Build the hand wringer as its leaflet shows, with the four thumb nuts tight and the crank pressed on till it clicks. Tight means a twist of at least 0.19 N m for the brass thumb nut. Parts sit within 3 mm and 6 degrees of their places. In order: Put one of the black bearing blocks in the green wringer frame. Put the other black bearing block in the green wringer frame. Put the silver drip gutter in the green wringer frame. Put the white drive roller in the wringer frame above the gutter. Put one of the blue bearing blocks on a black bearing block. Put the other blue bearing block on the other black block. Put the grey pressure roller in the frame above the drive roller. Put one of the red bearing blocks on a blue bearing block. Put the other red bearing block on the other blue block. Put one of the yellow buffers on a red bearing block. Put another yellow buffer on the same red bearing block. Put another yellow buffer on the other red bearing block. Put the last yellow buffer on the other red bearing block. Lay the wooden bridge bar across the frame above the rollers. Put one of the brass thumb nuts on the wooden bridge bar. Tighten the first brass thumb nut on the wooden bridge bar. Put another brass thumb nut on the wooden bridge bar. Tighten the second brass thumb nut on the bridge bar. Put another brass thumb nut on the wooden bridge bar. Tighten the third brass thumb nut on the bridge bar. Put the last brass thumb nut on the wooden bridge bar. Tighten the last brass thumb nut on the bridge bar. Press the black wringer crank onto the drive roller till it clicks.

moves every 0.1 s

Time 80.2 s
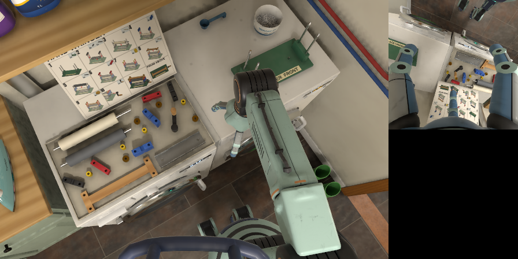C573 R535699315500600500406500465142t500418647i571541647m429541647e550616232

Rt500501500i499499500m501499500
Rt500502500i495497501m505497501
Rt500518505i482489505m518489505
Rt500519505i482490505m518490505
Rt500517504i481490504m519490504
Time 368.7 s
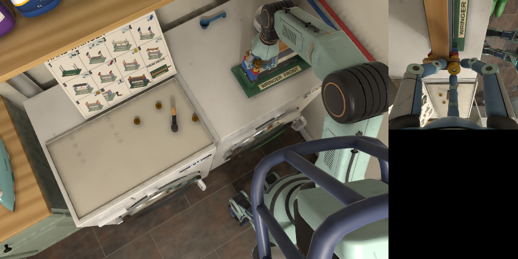C573 R561731384500600500497500400029t500477646i520512646m481511646e582629310

Rt500508498i490494496m511494496
Rt500504500i497498500m504498500
Rt500503501m498501501
Rt500499501m501500500
Rt500507496i489494494m512493493
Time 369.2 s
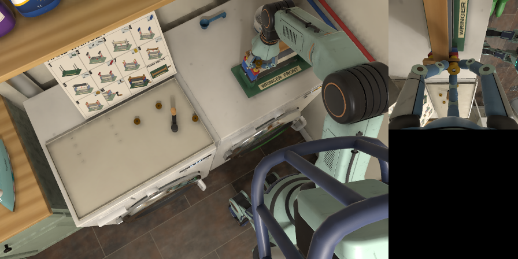C573 R562731384500600500497500400023t500482646i518510646m482510646e582629309

Rt500513493i483490490m519489490
Rt500509495i487492492m515492492
Rt500510495i485491492m516491491
Rm516492491
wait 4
R500500500
R500501500500504500500
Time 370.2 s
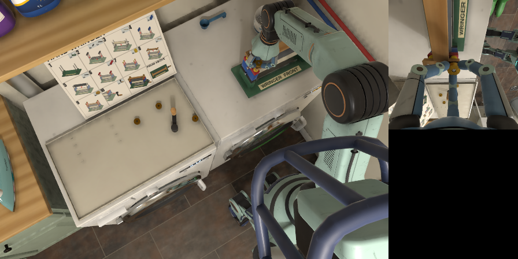C573 R561732384500600500497500400019t500483645i516509645m484508645e582629310

R500501500500523500500
R500500500500543500500
R501500500500552500500t500511495i483492491m517492491
R501500500500553500500t500513493i480491488m519490489
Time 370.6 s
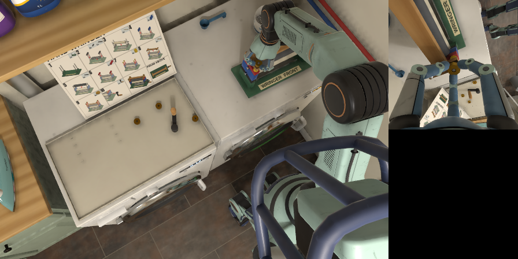C573 R562732384500600501447500415019t500483645i517508645m485509645e582629309

R500500500500554500500t500515492i478489486m521488487
R500500500500554500500t500516491i476489485m522487486
R500500500500554500500
R500500500500554501500
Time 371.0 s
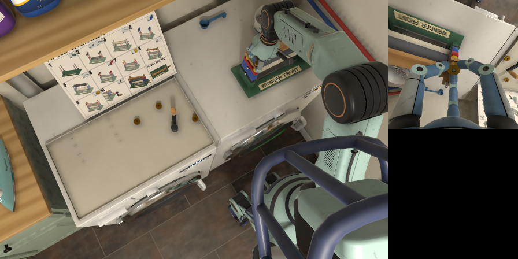C573 R562732385500600501404501471018t500484645i517508645m486509645e582629309

R500500500500554501500
R499500500499554500500
R499500500499554500500
R499500500500554500500
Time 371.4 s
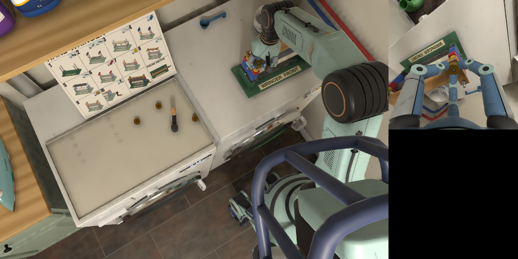C573 R562732384500600500419500558018t500483645i517508645m486508645e582629310

R499500500501554500500
R499500500501555501500
R499500501500555501500
R499500501500555501500
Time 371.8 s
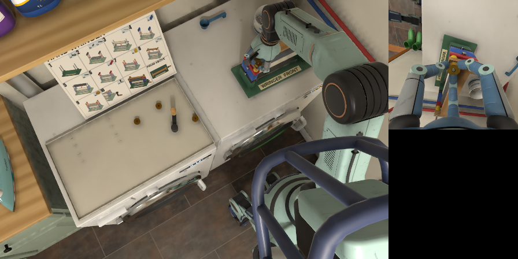C573 R562732384500600501477499597018t500483645i517508645m486508645e582629310

R498500501500553500500
R498500501500553500500
R499500502500554500500
R499499502500554500500
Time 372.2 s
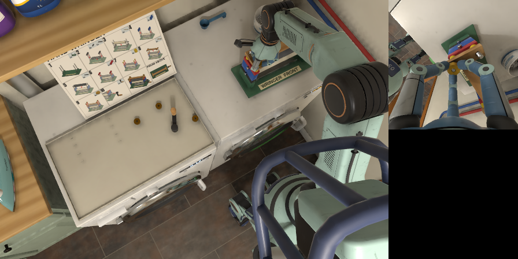C573 R562732384500600500563500578018t500483645i516508645m485508645e582629310

R499499502501554500500
R499500502501554500500
R500500502501554501500
R500499502500554501500
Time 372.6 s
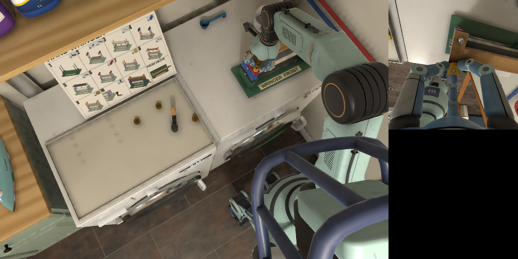C573 R562732384500600500600500509018t500483645i516508645m485508645e582629309

R500499502500555500500
R500500502500554500500
R500499502500554500500
R501499501500550500500
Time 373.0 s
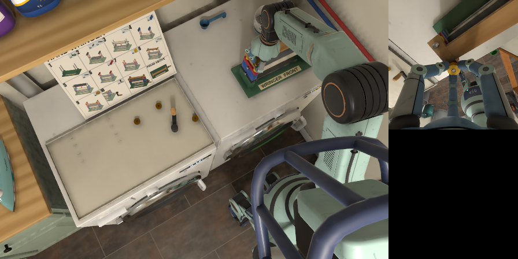C573 R561732384500600500575500433018t500483645i516508645m485508645e582629310

R501499501501532500500
R501499501501512500500
hold
hold
